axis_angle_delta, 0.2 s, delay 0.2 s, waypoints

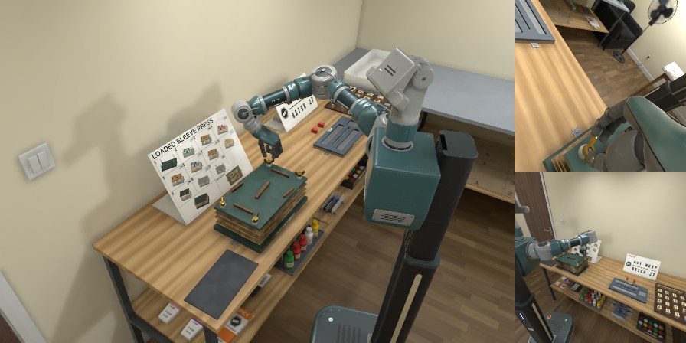R 469 -302 168, 0 0 -100, -99 -16 0, 18, tips 14 30 125, 23 63 125, 6 63 125, -10 41 66, -22 40 59. Base. Camera 190 928 1062, 20 -76 -61, -97 -26 0

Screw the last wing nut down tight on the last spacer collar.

position: 0.2 0.1 0.0; rotation: 0.00 0.00 1.00 42.2; gripper: 1.7; thumb: 0.0 0.1 0.0; index: 0.0 0.0 0.0; middle: 0.0 0.0 0.0; ring: 0.0 0.0 0.0; little: 0.0 0.0 -0.1
base: 0.0 0.0 0.0
